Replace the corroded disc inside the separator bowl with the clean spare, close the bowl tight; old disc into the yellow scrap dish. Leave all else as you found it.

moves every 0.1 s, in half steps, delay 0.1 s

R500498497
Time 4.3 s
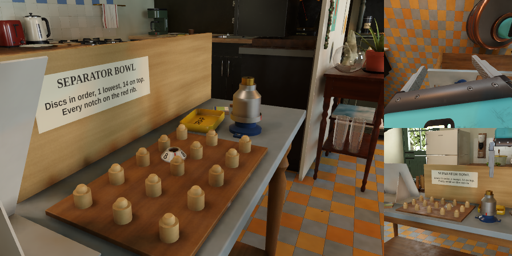C520 R626506439500600500478500403110

R490500499
R475504501500500500492
R445514506
R411522510500500500493
R381530512
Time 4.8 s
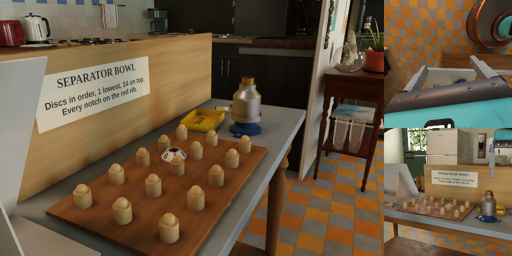C520 R621508440501600500478500403095

R366532514501500501494
R359534515501500501500
R356536515501500501494
R356536515
R356536515500500503493
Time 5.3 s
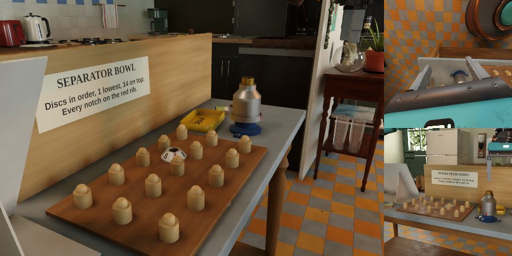C520 R592515444501600500477500403083

R356536515
R356536515500500503494
R356536515
R356536515501500501494
R358536517
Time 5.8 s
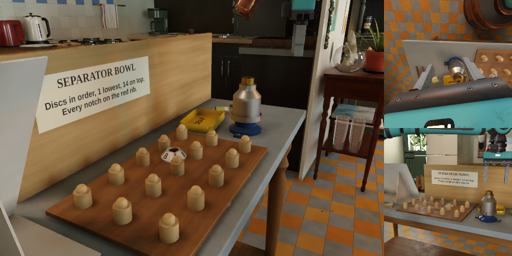C520 R562523447501600500477500403064

R362536515
R381530512
R410520508500500503500
R445512506
R473504502500500503497
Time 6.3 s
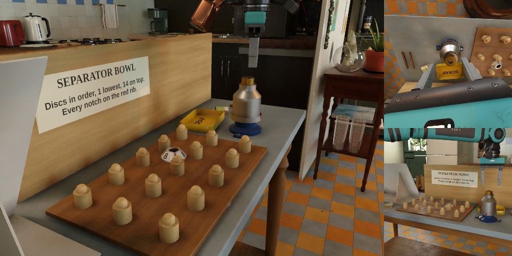C520 R537530451501600500477500403064

R492500500500500503497
hold
R501496499500500500500
hold
R501496496
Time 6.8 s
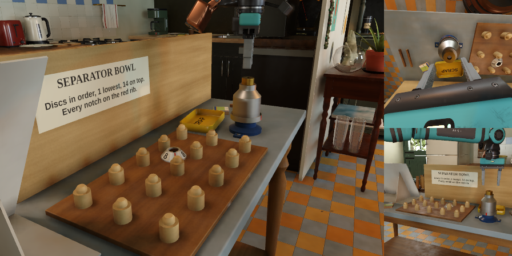C520 R535530451500600500477500403061

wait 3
R501498499
hold
R503496497
hold
hold
R503496497
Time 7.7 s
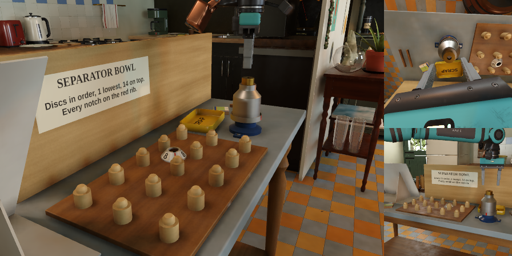C520 R535530451500600500477500403061

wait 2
R503500497500514500500
R501504496500534500497
R503512494500566500500
R503516494500596500497
R504520493500616500500
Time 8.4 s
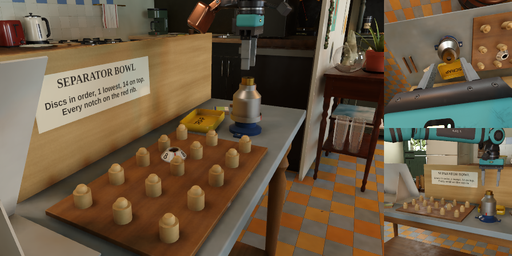C520 R535532450500600500455500411055

R504524493501622501493
R504530493503606500500
R503536494501580499500
R501534496500546500500
R500526497500522500500
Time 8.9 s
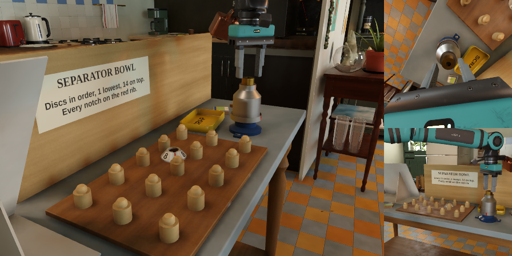C520 R535538450500600500406500465048

R501514496
R501504496500502500460
R501500499500500500460
R501498499500498500460
R501498499500498500490
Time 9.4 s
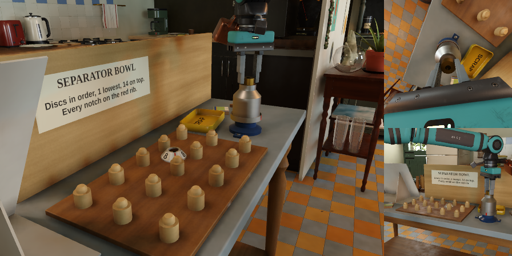C520 R535541449500600500404500471033

R501498499500496500490
R501498499501486501490
R501498499501468501500
R501498499501438501500
R501498499500408500500
R501498499500386500500
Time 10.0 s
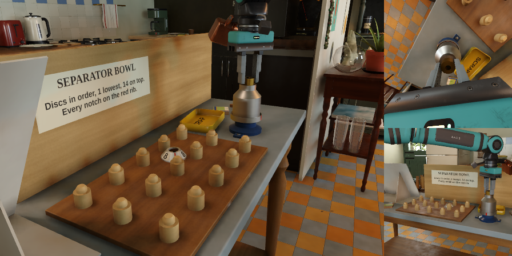C520 R535541449500600500410500456032

R501498499500374500500
R501498499501368501500
R501498499501366501500
R501498499501364501500
R500498497501364501500
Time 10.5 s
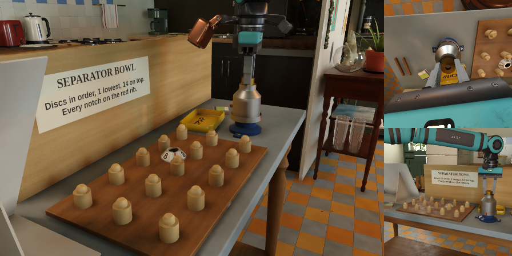C520 R535541450500600500488500401032

R500498497500364500500
R500498497500364500500
R500498497500364500500
R501498496501366501500
R501498496501370501500
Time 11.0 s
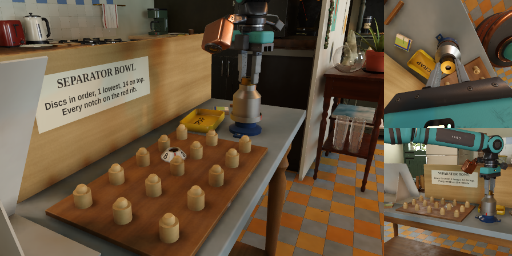C520 R535541450500600500570500429032

R501498496501380501500
R501498496500404500500
R501498496500432500500
R501498496500462500500
R503498494500482500500
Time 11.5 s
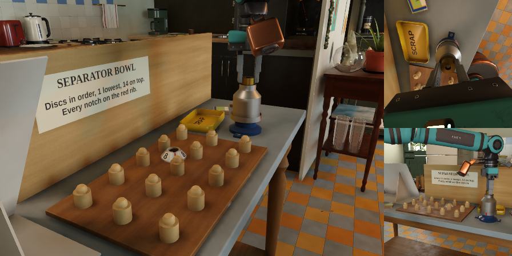C520 R535541450500600500600500500032

hold
hold
hold
R503498494500502500512
hold
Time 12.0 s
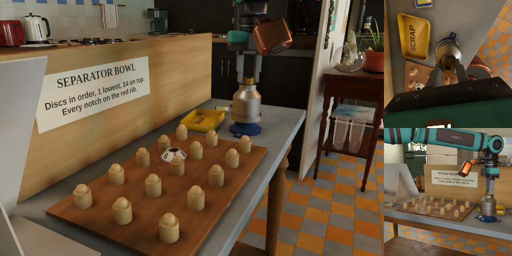C520 R535541450500600500600500508033

hold
R501498499500500500500
R500498500500502500500
R501498499500516500500
R501496499500536500500
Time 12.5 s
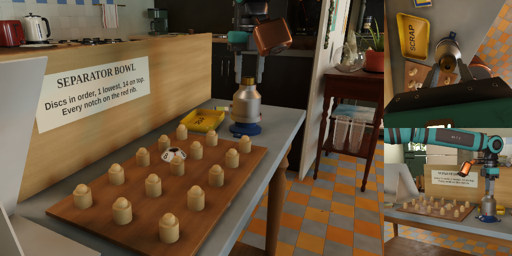C520 R535541449500600500600500508044

R503496497500570500500
R501496499500602500500
R501498499501624501500
R500498497501634501500
R501498496501638501500
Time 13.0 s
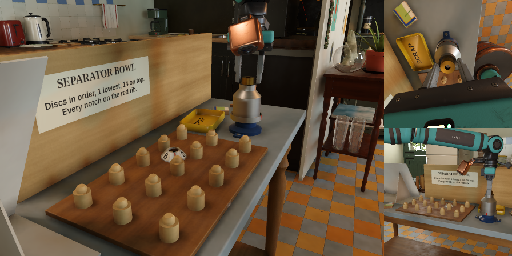C520 R535541450500600500590500456044

R501496496500638500500
R501496499500638500500
R501498499500638500500
R501498499501640501500
R503498497501640501500
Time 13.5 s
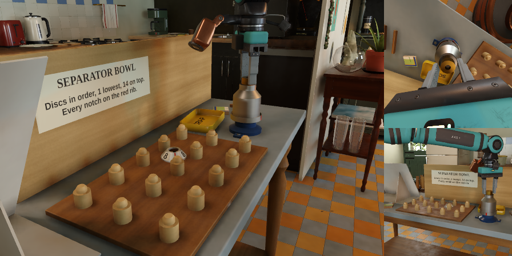C520 R535541450501600500511500401044

R503496497501640501500
R503496497501638501500
R500496497500638500500
R500498497500638500500
R500498497500638500500
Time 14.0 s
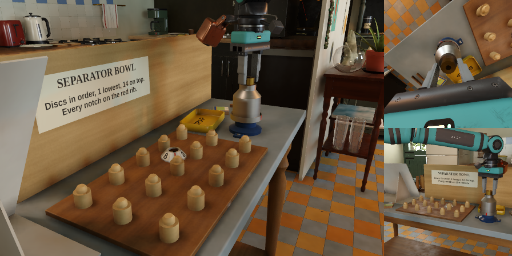C520 R535541449500600500415500447044

R501498499500638500500
R503496497501638499500
R501496499501640499500
R501496499500640500500
R501498499500640500500
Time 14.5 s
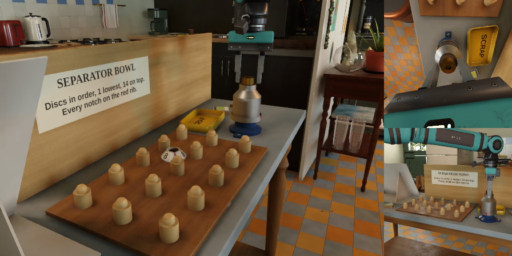C520 R535541449500600500410500544044

R501498499500638500500
R500498497499638499500
R500496497500638500500
R503498497500638500500
R503498497500638500500
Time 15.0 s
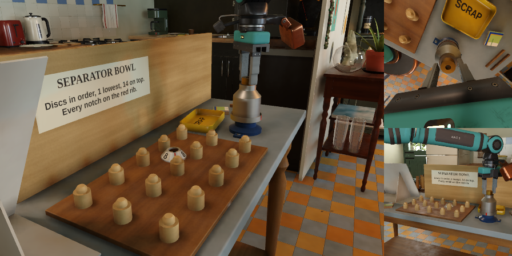C520 R535541450500600500480500598044

R503498497499638501500
R501498499499634501500
R501496499499610501500
R501496499497580500500
R500496497499546499500
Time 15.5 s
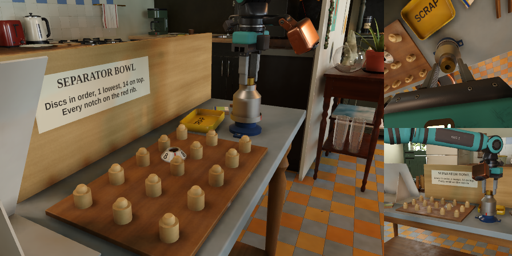C520 R535541450500600501573500568044

R500498497500522500460
R500498497500506500460
R503496497500500500460
hold
R503496497500498500500
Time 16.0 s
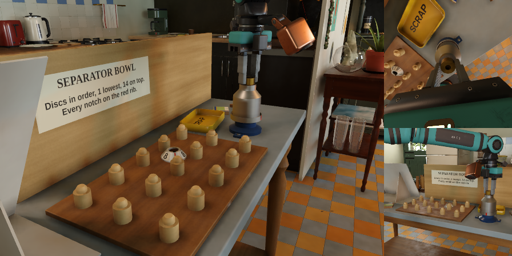C520 R535541450500600500582500557032

R503496497500486500500
R503496497500468500500
R503496497500434500500
R503496497500400500500
R503496497500376500500
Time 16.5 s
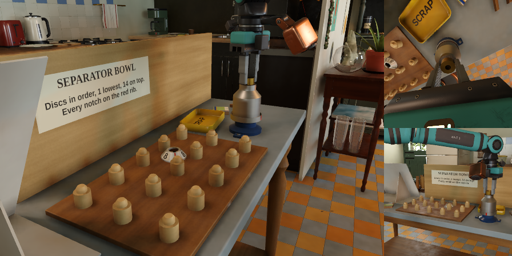C520 R535541450500600500567500574032

R503496497500366500500
R503496497500362500500
R503496497500360500500
R503496497500360500500
R503496497500360500500
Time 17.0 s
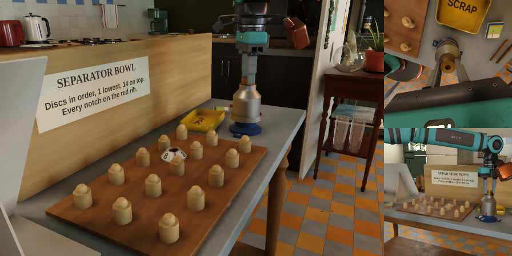C520 R535541450500600500476500597032

R503496497500360500500
R503496497500360500500
R503496497500360500500
R503496497500358500500
R503496497500358500500
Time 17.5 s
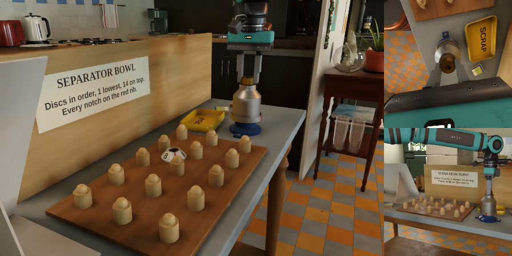C520 R535541450500600500405500531032

R503496497500360500500
R503496497500360500500
R503496497500360500500
R503496497500360500500
R503496497500360500500
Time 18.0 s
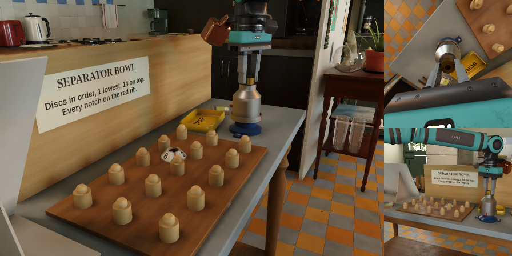C520 R535541450500600500423500436032

R503496497501360501500
R503496497501360501500
R503496497501360501500
R503496497500360500500
R503496497500358500500
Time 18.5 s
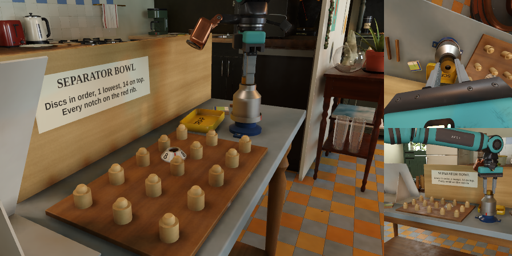C520 R535541450500600500524500403032

R503496497500358500500
R503496497500360500500
R503496497500362500500
R503498497501364501500
R503498497501386501500
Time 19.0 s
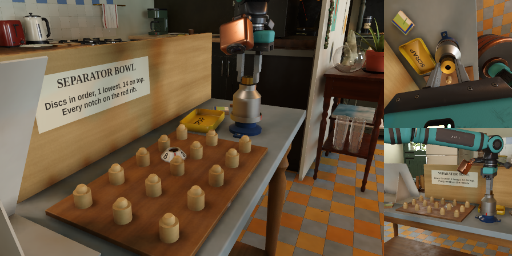C520 R535541450500600500591500459032

R503498497501414501500
R503498497500450500500
R503498497500474500500
hold
hold
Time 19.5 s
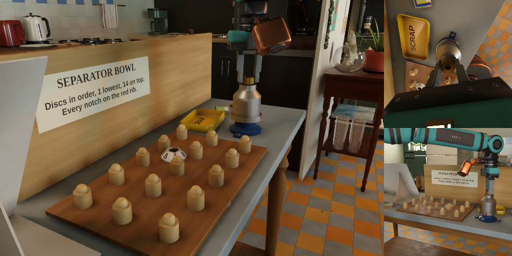C520 R535541450500600500600500507032

hold
R503498497500500500512
hold
hold
hold
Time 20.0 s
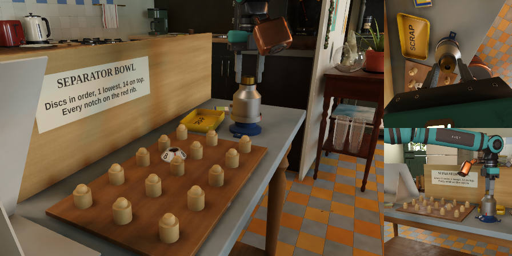C520 R535541449500600500600500508044

hold
R500496497501512501500
R501496499501530501500
R501496499500564500500
R501498499500596500500
R501498499500622500500
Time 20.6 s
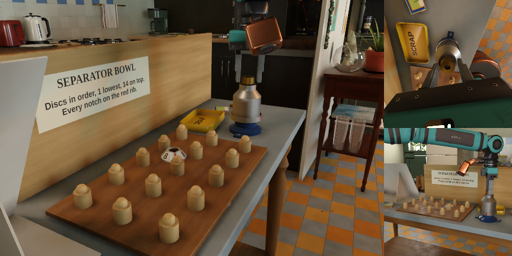C520 R535541450500600500597500477044

R501498496500632500500
R503496497500638500500
R501496499500638500500
R501496499500640500500
R500498497501638501500
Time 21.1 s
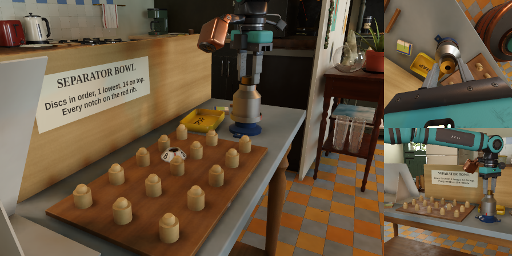C520 R535541450500600500535500406044

R501498496501638501500
R501498496501638501500
R501496499500640500500
R501496499500640500500
R501496499500640500500
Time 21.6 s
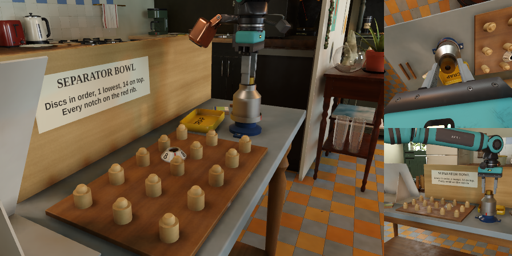C520 R535541449500600500447500415044

R503498497500638500500
R503498497501638499500
R501498499501638499500
R500496497501638499500
R500496497500638500500
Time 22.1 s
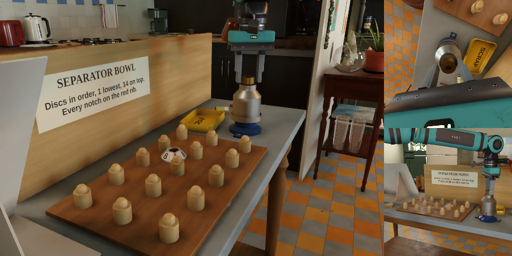C520 R535541450500600500401500511044

R500496497500638500500
R501498499500640500500
R501498499500640500500
R503498497500640500500
R503498497500638500500
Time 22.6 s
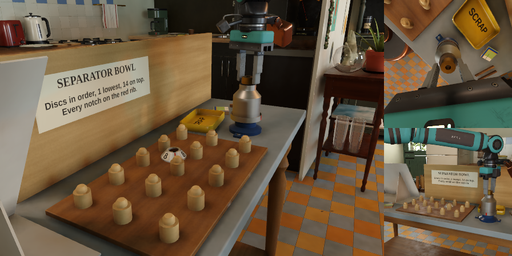C520 R535541450499600500448500585044

R501496499499638499500
R501496499499638499500
R501498499499638499500
R500498497500636500500
R500498497500614500500
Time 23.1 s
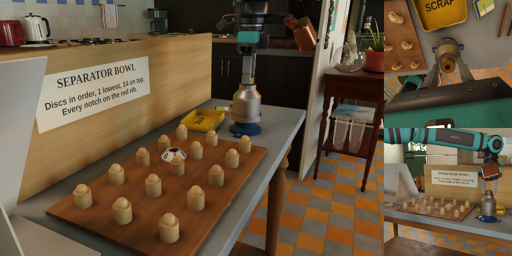C520 R535541450500600500545500589044

R501496499499586501500
R503496497499552501500
R503498497499526501460
R503498497500510500460
R501498499500502500464
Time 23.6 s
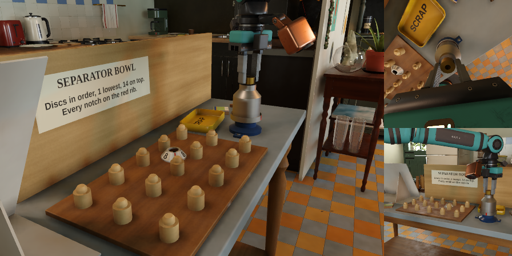C520 R535541449500600500582500557033

hold
hold
R501498499500488500500
R501498499500472500500
R501498499500440500500
R501498499500406500500
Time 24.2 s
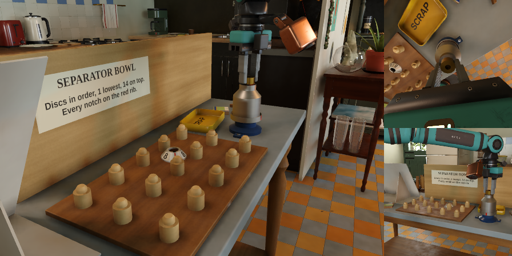C520 R535541449500600500574500568032

R501498499500380500500
R501498499500368500500
R501498499501364501500
R500498497501362501500
R500498497501362501500
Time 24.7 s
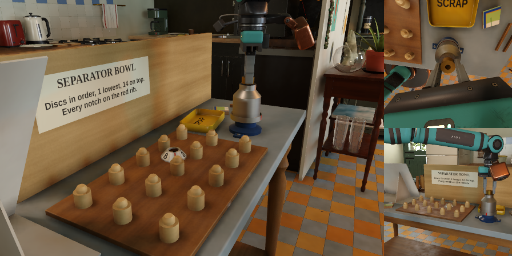C520 R535541450500600500500500600032

R500498497501360501500
R501498496501360501500
R501498496501360501500
R501498496501362501500
R501498496501362501500
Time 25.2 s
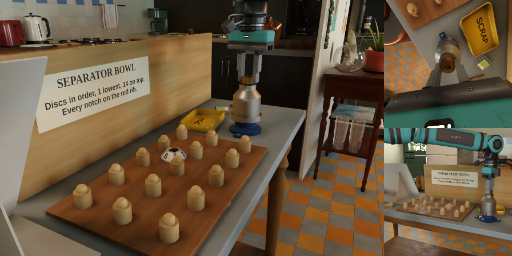C520 R535541450500600500415500552032

R501498496501362501500
R501498496501360501500
R501498496500360500500
R501498496500360500500
R501498496500362500500
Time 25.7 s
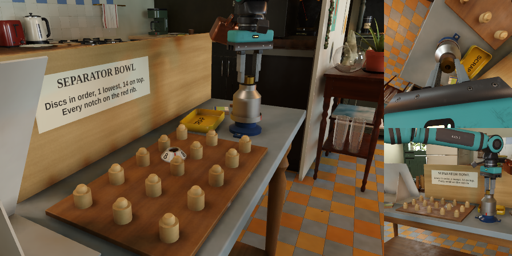C520 R535540450500600500411500455032

R504498496500362500500
R504498496500362500500
R504498496500362500500
R504498496500362500500
R503498497500360500500
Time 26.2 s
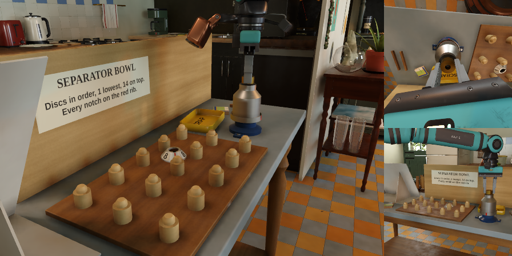C520 R535540450500600500491500400032

R503498497500360500500
R503498497500360500500
R503498497500362500500
R503498497500362500500
R504498498500364500500
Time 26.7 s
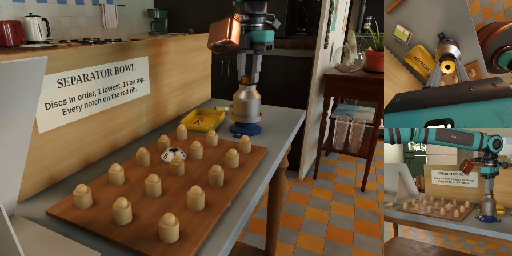C520 R535540449500600500585500448032

R504498498500382500500
R503498497500410500500
R501498499500444500500
hold
hold
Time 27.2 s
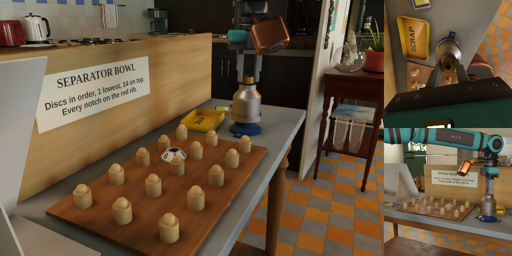C520 R535540449500600500600500505032

hold
hold
R501498499500500500512
hold
hold
hold
